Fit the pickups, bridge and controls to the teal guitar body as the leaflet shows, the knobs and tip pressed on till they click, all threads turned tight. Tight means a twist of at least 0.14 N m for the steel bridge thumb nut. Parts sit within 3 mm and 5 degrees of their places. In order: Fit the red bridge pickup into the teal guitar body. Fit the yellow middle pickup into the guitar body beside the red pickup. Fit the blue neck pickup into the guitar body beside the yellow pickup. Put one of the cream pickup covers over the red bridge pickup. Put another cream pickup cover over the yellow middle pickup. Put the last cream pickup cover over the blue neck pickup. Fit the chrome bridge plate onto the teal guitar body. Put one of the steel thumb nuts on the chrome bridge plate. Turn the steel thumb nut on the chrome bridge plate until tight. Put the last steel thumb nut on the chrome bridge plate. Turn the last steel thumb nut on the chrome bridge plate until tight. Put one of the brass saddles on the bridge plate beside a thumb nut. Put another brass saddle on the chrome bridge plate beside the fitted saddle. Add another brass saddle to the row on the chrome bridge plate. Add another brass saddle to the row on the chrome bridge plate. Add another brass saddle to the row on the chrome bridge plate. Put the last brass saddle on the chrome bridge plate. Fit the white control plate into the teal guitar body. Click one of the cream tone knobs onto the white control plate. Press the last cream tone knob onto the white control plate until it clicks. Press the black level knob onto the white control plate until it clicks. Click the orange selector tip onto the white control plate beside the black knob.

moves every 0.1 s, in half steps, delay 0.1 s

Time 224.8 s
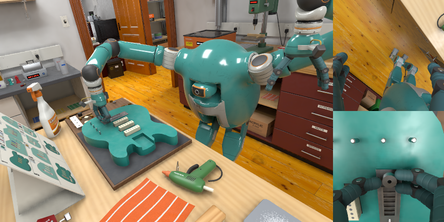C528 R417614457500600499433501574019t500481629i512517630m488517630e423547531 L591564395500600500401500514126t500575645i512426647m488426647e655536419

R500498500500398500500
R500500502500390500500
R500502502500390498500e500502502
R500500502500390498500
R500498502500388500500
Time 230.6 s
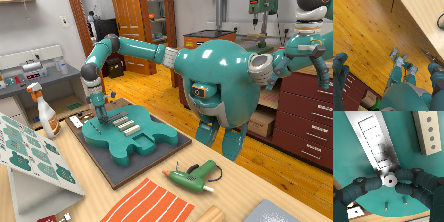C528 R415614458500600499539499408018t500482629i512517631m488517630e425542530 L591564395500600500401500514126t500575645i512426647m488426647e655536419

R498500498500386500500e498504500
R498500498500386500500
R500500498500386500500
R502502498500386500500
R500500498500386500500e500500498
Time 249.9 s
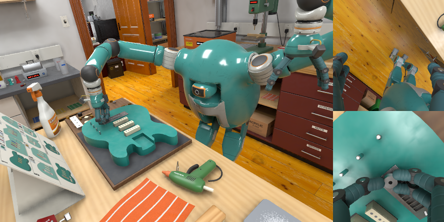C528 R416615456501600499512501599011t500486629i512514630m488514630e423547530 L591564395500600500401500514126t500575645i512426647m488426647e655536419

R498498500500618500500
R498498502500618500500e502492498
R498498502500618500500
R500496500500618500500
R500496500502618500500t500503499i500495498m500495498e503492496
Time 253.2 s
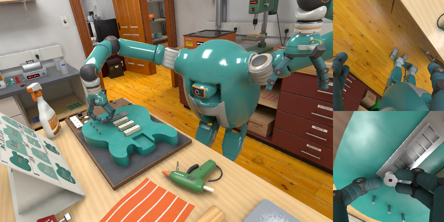C528 R415614457500600499600499496019t500482629i512518631m488517631e424544530 L591564395500600500401500514126t500575645i512426647m488426647e655536419

R500502498500384500500e498506500
R500500498500386500500
R502500498500384500500
R502500498500384500500e500502502
R502500500500386500500
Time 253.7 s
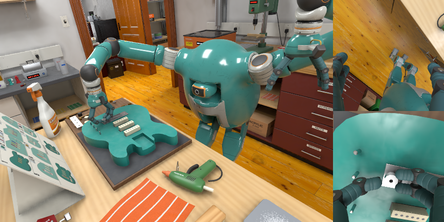C528 R415614456500600499549501587019t500482629i512518631m488517631e423546530 L591564395500600500401500514126t500575645i512426647m488426647e655536419

R504500501500384500500
R502500500500384500500
R502500502500384498500e500500500
R502500502500386498500
R502500500500386500500
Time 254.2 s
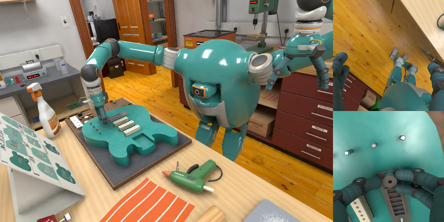C528 R416614457501600499445501584019t500482629i512518631m488517631e423547530 L591564395500600500401500514126t500575645i512426647m488426647e655536419

R502500502500386500500
R500500502500384500500
R500500502500384500500e500502502
R500500502500386500500
R500500502500386500500
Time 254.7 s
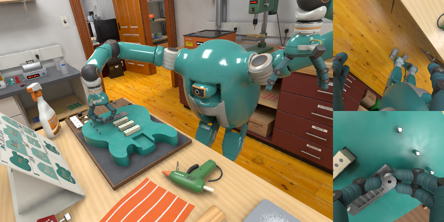C528 R416614457500600499401500490019t500482629i512518631m488517631e422549531 L591564395500600500401500514126t500575645i512426647m488426647e655536419

R498500502500386500500
R498502502500384498500e500502502
R498504502500384498500
R498502500500402500500t500505500i500495500m500495500
R500502500500448500500
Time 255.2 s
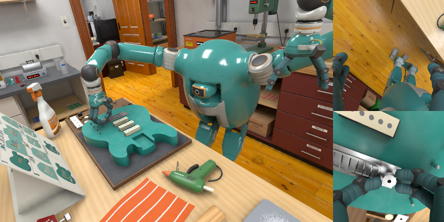C528 R416614457501600499462499407019t500482629i512518631m488517631e422550531 L591564395500600500401500514126t500575645i512426647m488426647e655536419

Rt500500501i500495500m500495500
Rt500499500i500499500m500499500
Rt500501498i500498498m500498498
Rt500505497i500497498m500498498
Rt500506497i500496498m500497498
hold
Rm500496498
Ri500495498
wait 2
R500500500500550500500
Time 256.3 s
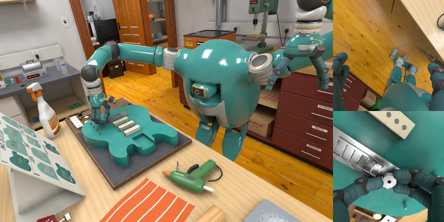C528 R416615457501600499475499403013t500484629i512514631m488514630e422551531 L591564395500600500401500514126t500575645i512426647m488426647e655536419

R502500498500598500500e503490496
R502500498500616502500
R502500498500618500500
R502500498500618500500
R500500498500616500500e503490496
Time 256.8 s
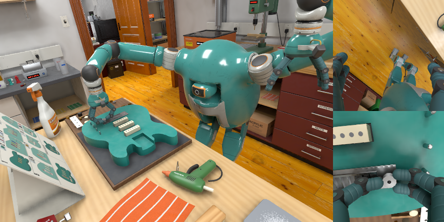C528 R416615457500600498413500452013t500484629i512514631m488514630e422549531 L591564395500600500401500514126t500575645i512426647m488426647e655536419

R501498496500616500500
R501498496500618500500
R501500496500618500500
R499500496500618500500
R499498496500618500500e503490496
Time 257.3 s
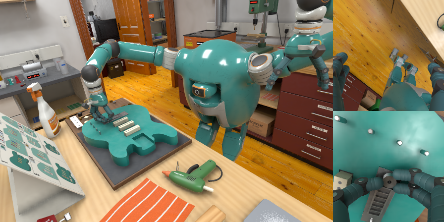C528 R416615457500600499418501557013t500484629i512514631m488514631e423548531 L591564396500600500401500514126t500575645i512426647m488426647e655536419

R498498498500618500500
R498500498500618502500
R498500498500618500500t500503499m500494497
R498500498500616500500e503492496
R498500498500616500500
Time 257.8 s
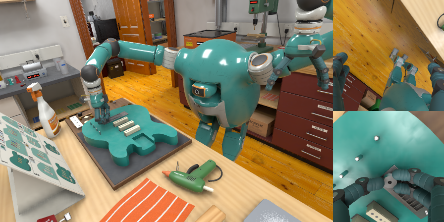C528 R416615457500600499515501599012t500485628i512513631m488515631e423547530 L591564396500600500401500514126t500575645i512426647m488426647e655536419

R498500498500618500500
R498500498500618502500e502492498
R498500498500618502500
R498500498500618500500
R498498498500618500500e504488499
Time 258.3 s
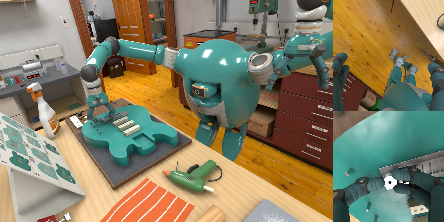C528 R415615457500600499595500530012t500485629i512513631m488515631e424545530 L591564396500600499401500514126t500575645i512426647m488426647e655536419

R498498498500618502500
R498498498500618502500
R496500497498612502500t500504499m500491496
R496500497498584502500
R496500497500556500500i500501500m500490495
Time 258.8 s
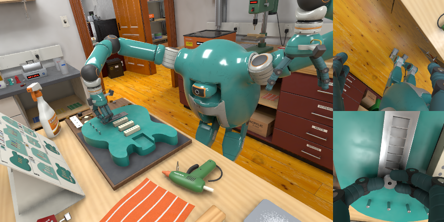C528 R416615457500600499571499429011t500485629i512509629m488516632e424543530 L591564396500600500401500514126t500575645i512426647m488426647e655536419

R496500499500542500500
R494500499500540500500i500503502e503492496
R496500501500540500500
R500500500500498500500
R498502500
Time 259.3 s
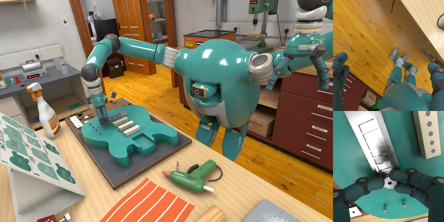C528 R416614457500600499533499406010t500486629i512509629m488516632e425542530 L591564395500600500401500514126t500575645i512426647m488426647e655536419

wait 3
Rm500491495
Rt500502499m500496498
Rt500499500m500501500
Rt500498500i500502500m500502500
Rt500496500i500504500m500503500
Rt500496500i500505500m500504500
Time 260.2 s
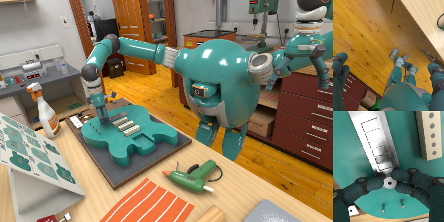C528 R416614457500600499541499409014t500484630i512512630m488517632e424542530 L591564395500600500401500514126t500575645i512426647m488426647e655536419

hold
Ri500503500m500501500
Ri500503500m500499499
Ri500502500m500498499
R500498500
R500498500500478500500
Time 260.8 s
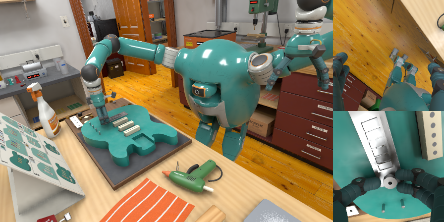C528 R416615457501600499541499409021t500480629i512518630m488519631e424542530 L591564395500600500401500514126t500575645i512426647m488426647e655536419

R500498500500448498500
R500500500502422498500
R500500498500406498500
R500502498500400498500
R500500500502398500500e499504496
